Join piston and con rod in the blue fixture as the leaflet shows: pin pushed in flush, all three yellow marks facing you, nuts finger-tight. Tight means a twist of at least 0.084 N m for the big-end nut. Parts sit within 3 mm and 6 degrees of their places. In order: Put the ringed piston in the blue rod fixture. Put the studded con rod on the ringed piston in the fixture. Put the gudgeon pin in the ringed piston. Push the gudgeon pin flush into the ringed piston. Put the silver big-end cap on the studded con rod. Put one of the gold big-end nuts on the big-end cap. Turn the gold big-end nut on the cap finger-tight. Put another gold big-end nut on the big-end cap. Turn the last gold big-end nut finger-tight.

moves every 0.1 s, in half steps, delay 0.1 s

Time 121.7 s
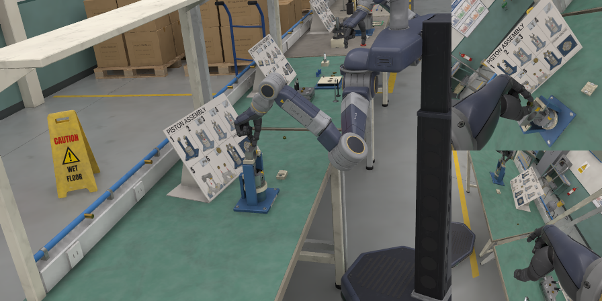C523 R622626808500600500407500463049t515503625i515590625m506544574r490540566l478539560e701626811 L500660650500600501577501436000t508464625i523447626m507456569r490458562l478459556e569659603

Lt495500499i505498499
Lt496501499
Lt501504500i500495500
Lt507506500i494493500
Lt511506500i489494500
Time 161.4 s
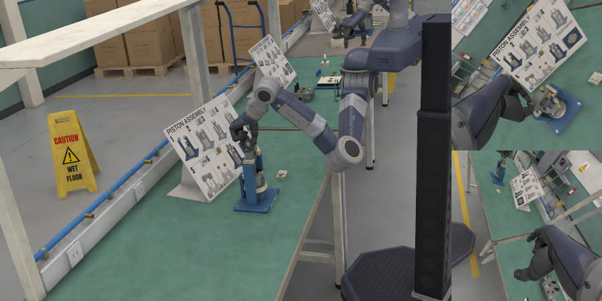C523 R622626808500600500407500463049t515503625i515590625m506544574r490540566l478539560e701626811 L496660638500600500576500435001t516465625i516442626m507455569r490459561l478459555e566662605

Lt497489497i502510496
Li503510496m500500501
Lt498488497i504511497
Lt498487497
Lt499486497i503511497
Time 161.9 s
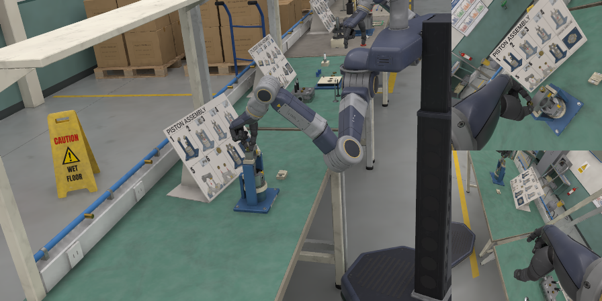C523 R622626808500600500407500463049t515503625i515590625m506544574r490540566l478539560e701626811 L496660638500600500576500435001t512465625i519443626m507455569r490459562l478459555e566662605

Li501511496
Li500511496l500500501
Lt497498500i502501500
Lt495500500i505499500
Lt495501500i504498500
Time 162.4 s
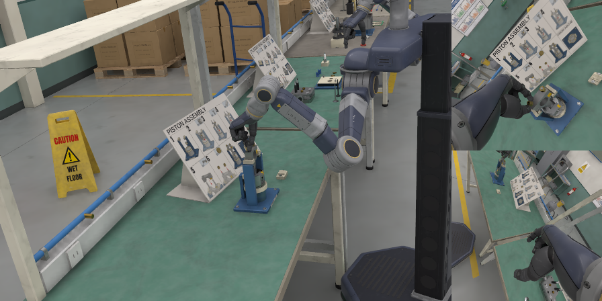C523 R622626808500600500407500463049t515503625i515590625m506544574r490540566l478539560e701626811 L496660638500600500576500435000t506462625i524445626m507455569r490459562l478459556e566662605

Lt500503500i501496500
Lt506505500i495494500
Lt511506500i490494500
Lt511505500i490496500
Lt507499499i494501499
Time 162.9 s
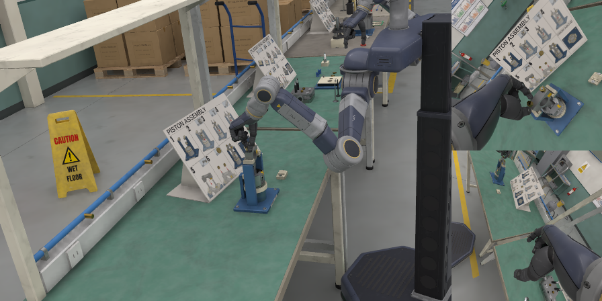C523 R622626808500600500407500463049t515503625i515590625m506544574r490540566l478539560e701626811 L496660638500600500576500435006t511468625i520438626m507455569r490459562l478459556e566662605

Lt503492498i498508498
Lt501488497i501512497
Lt498489498i502512498
Lt498489497
Lt498489497
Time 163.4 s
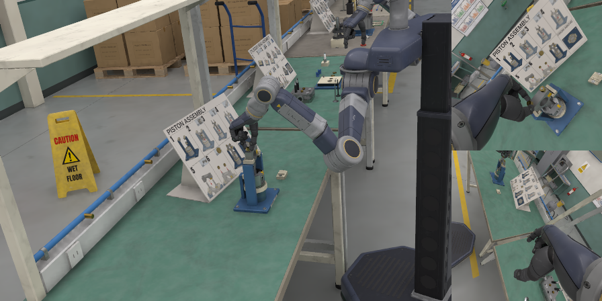C523 R622626808500600500407500463049t515503625i515590625m506544574r490540566l478539560e701626811 L496660638500600500576500435002t515465625i516442626m507455569r490459562l478459556e566662605

Li503510496
Lt499488497i503511496
Lt499487497i503511496
Li502511497
Lt500486498i502511497
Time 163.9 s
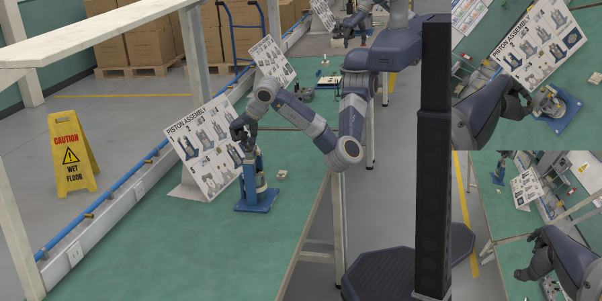C523 R622626808500600500407500463049t515503625i515590625m506544574r490540566l478539560e701626811 L496660638500600500576500435000t510464625i521443626m507455569r490459562l478459556e566662605

Li501511497
Lt497497500i502502500
Lt496499499i503499500
Lt496501499i505498499
Lt498503499i502496499
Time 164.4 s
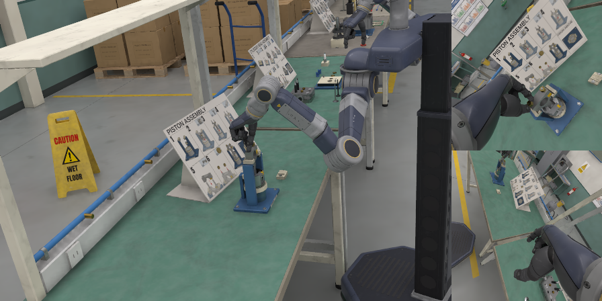C523 R622626808500600500407500463049t515503625i515590625m506544574r490540566l478539560e701626811 L496660638500600500576500435000t504462625i525445626m507455569r490459562l478459556e566662605

L502500498t503506500i497494500
Lt509507500i491494500
Lt512505500i489495500
Lt509501500i493499500
Lt505495499i498505499
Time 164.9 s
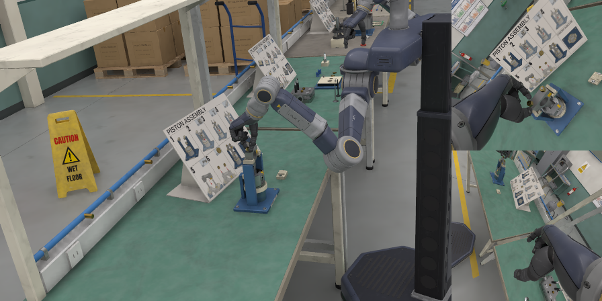C523 R622626808500600500407500463049t515503625i515590625m506544574r490540566l478539560e701626811 L496660638500600500576500435008t513469624i517437625m507455569r490459562l478459556e566662605

Lt502489498i501511498
Lt501487498i501513498
Lt498489498i501511498
hold
Li503511496
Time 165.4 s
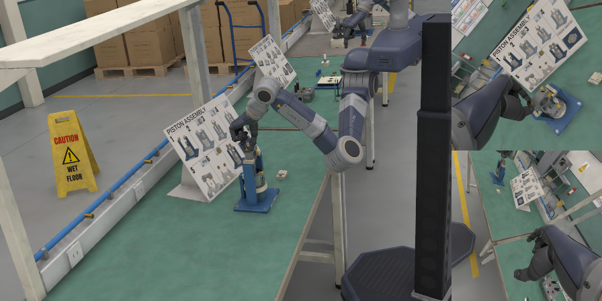C523 R622626808500600500407500463049t515503625i515590625m506544574r490540566l478539560e701626811 L496660638500600500576500435001t514465625i516441626m507455569r490459562l478459556e566662605

Lt498488496
Li503511496
Lt499487497i503511497
Lt500487498i503511497
Lt501487498i502511497
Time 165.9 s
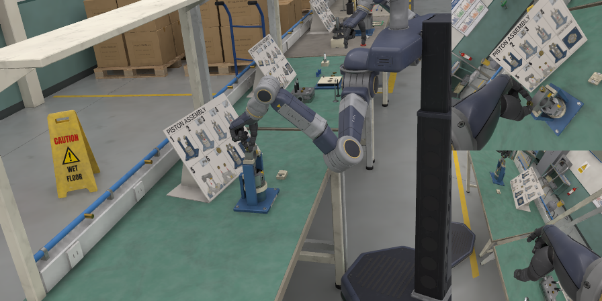C523 R622626808500600500407500463049t515503625i515590625m506544574r490540566l478539560e701626811 L496660638500600500576500435000t510464625i520443626m507455569r490459562l478459556e566662605

Lt502487497i500511496
Lt497498499i503500499
Lt495501500i504498500
Lt496502500i504497500
Lt501504500i500495500
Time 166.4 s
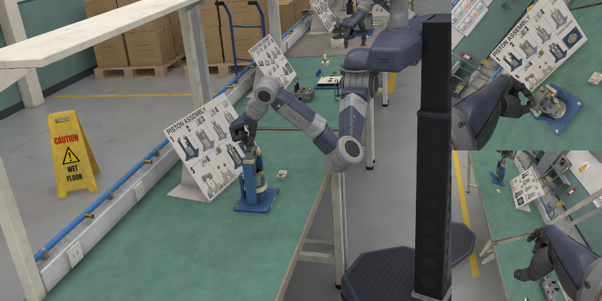C523 R622626808500600500407500463049t515503625i515590625m506544574r490540566l478539560e701626811 L495660638500600500576500435000t503463625i527443625m507455569r490459562l478459556e566662605

Lt507506500i494494500
Lt511506500i489494500
Lt510503499i490498500
Lt506498499i495503500
Lt503491498i500509498
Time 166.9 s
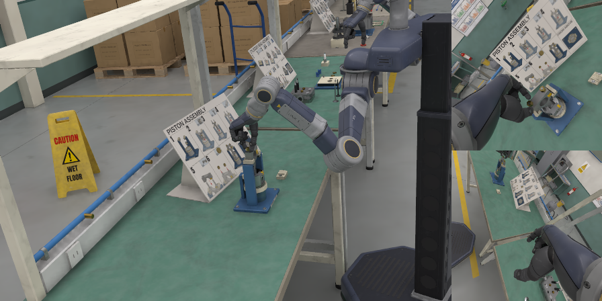C523 R622626808500600500407500463049t515503625i515590625m506544574r490540566l478539560e701626811 L496660638500600500576500435007t514468624i516437625m507455569r490459562l478459556e566662605

Lt501488498i501512498
Lt499489498i502511497
Lt498490497
Lt498489497
Li502511497
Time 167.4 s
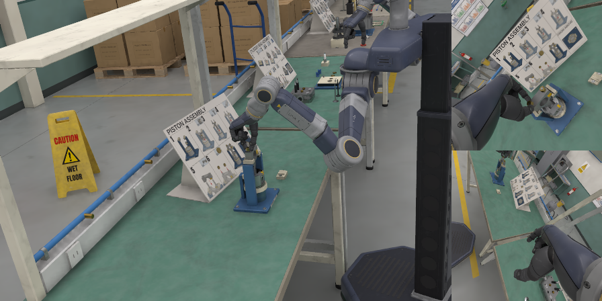C523 R622626808500600500407500463049t515503625i515590625m506544574r490540566l478539560e701626811 L496660638500600500576500435001t514465624i516442625m507455569r490459562l478459556e566662605

Lt499488497i503511496
Lt499487497
Li503511496
Lt500486498i502511497
hold
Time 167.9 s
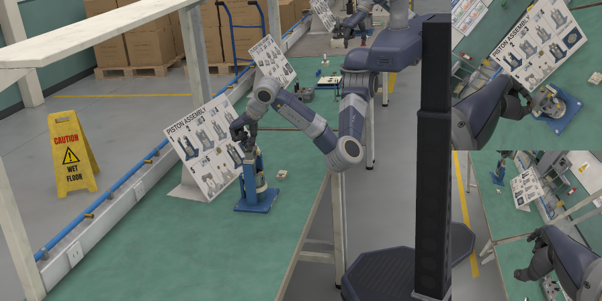C523 R622626808500600500407500463049t515503625i515590625m506544574r490540566l478539560e701626811 L496660638500600500576500435000t508463625i522444625m507455569r490459562l478459556e566662605

Lt497497500i503502500
Lt496500499i504499500
Lt496501499i505498499
Lt499503500i501496500
Lt505506500i496494500
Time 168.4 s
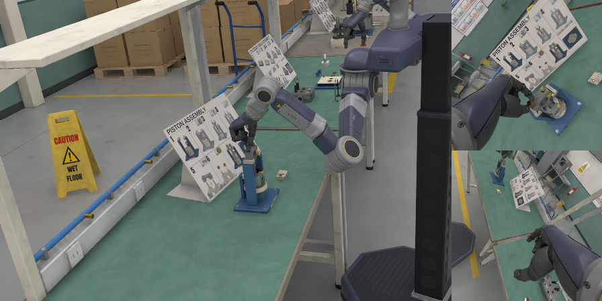C523 R622626808500600500407500463049t515503625i515590625m506544574r490540566l478539560e701626811 L495660638500600500576500435000t503462624i527443625m507455569r490459562l478459556e566662605

Lt510507500i491494500
Lt511505500i489496500
Lt508500500i493500500
Lt504494499i498507499
Lt501488498i501512498
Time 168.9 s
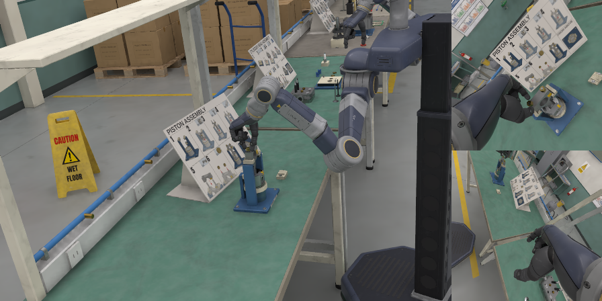C523 R622626808500600500407500463049t515503625i515590625m506544574r490540566l478539560e701626811 L496660638500600500576500435006t515468625i516438625m507455569r490459562l478459556e566662605

Lt501488497i502512497
Lt498489497
Li502511497
Lt498489497
Lt498488497i503511497
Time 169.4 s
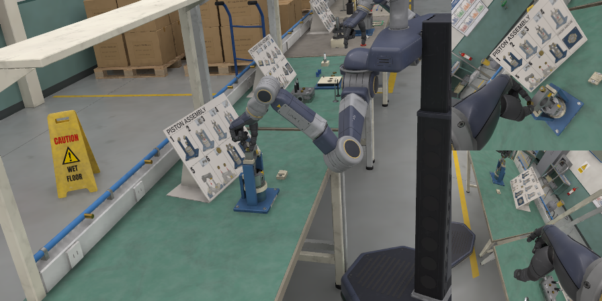C523 R622626808500600500407500463049t515503625i515590625m506544574r490540566l478539560e701626811 L496660638500600500576500435001t514465625i516442626m507455569r490459562l478459556e566662605

Li504511496
Lt499487497
Lt500487497i502511496
Lt501487498i501511497
Lt502487498
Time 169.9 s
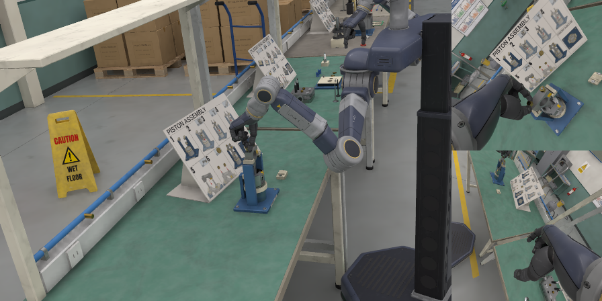C523 R622626808500600500407500463049t515503625i515590625m506544574r490540566l478539560e701626811 L496660638500600500576500435000t508463625i522444625m507455569r490459562l478459556e566662605

Lt496499500i503500500
Lt495501500i504497500
Lt497502500i503496500
Lt502505499i498494500
Lt508506499i492494500
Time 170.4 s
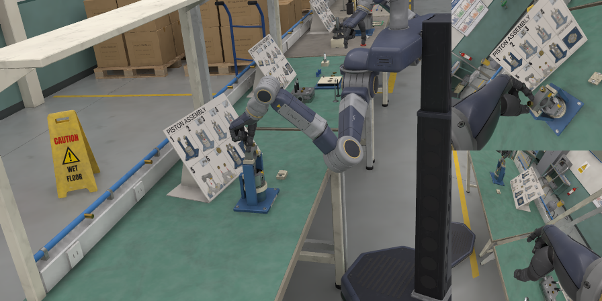C523 R622626808500600500407500463049t515503625i515590625m506544574r490540566l478539560e701626811 L495660638500600500576500435000t503463625i527442625m507455569r490459562l478459556e566662605

Lt511506500i489495500
Lt510503500i492499500
Lt506497499i497504499
Lt502490498i500510498
Lt501487497i502512497
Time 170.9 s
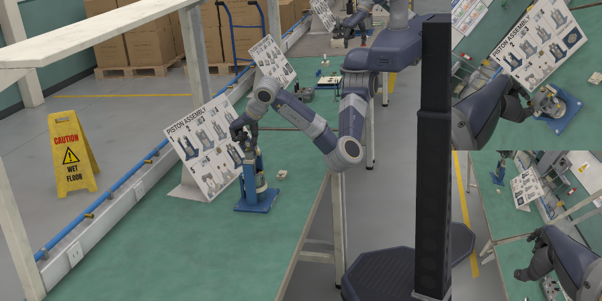C523 R622626808500600500407500463049t515503625i515590625m506544574r490540566l478539560e701626811 L496660638500600500576500435004t516467624i516440625m507455569r490459562l478459556e566662605

Lt498489498i501511498
Li502510497
Lt498489497
Lt498489497i503511497
Lt498488497i503511497
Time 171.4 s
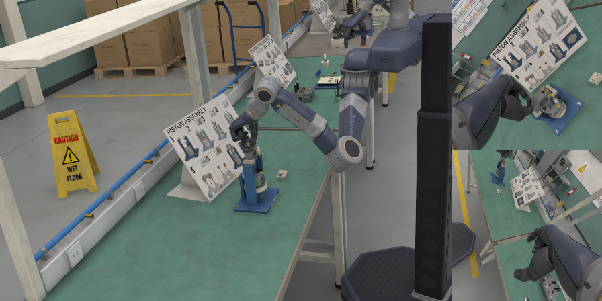C523 R622626808500600500407500463049t515503625i515590625m506544574r490540566l478539560e701626811 L496660638500600500576500435001t513465625i517442625m507455569r490459562l478459556e566662605

Lt499487497i504511497
Lt500486497
Li502511496
hold
Lt497498500i502501500
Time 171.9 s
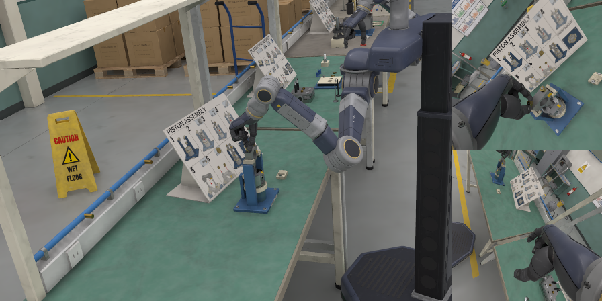C523 R622626808500600500407500463049t515503625i515590625m506544574r490540566l478539560e701626811 L496660638500600500576500435000t508462625i523445626m507455569r490459562l478459556e566662605

Lt495500500i504498500
Lt496501500
Lt500504500i501496500
Lt506506500i495494500
Lt510506500i490494500
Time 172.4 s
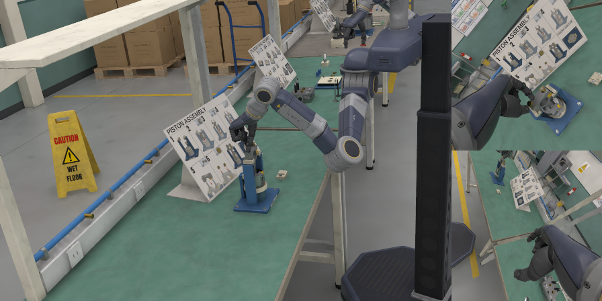C523 R622626808500600500407500463049t515503625i515590625m506544574r490540566l478539560e701626811 L495660638500600500576500435001t504464625i527442625m507455569r490459562l478459556e566662605

Lt511504500i490496500
Lt507499499i494501499
Lt503493498i498508498
Lt501488498i501512498
Lt499489498i502512498
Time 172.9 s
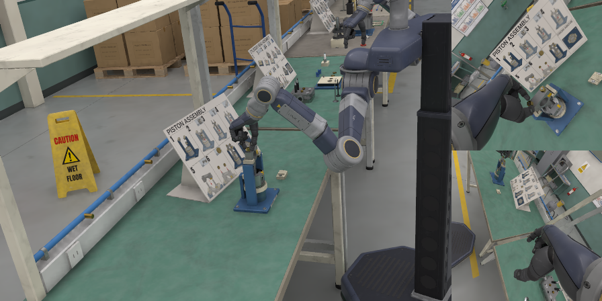C523 R622626808500600500407500463049t515503625i515590625m506544574r490540566l478539560e701626811 L496660638500600500576500435002t516465624i516441625m507455569r490459562l478459556e566662605

Lt498489497
hold
Lt498489497i502510497
Lt498488497i503511496
Lt499487497i504511496
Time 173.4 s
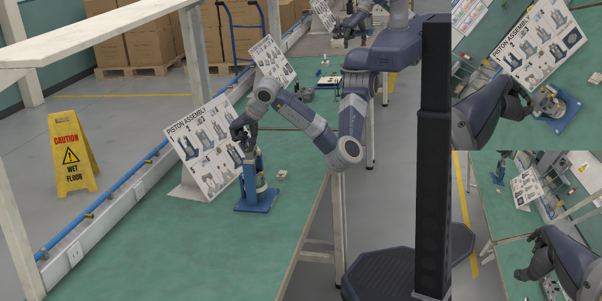C523 R622626808500600500407500463049t515503625i515590625m506544574r490540566l478539560e701626811 L496660638500600500576500435001t513465625i517442626m507455569r490459562l478459556e566662605

Lt499487497
Lt501486498i502511497
hold
Lt497497500i502502500
Lt496499499i503499500
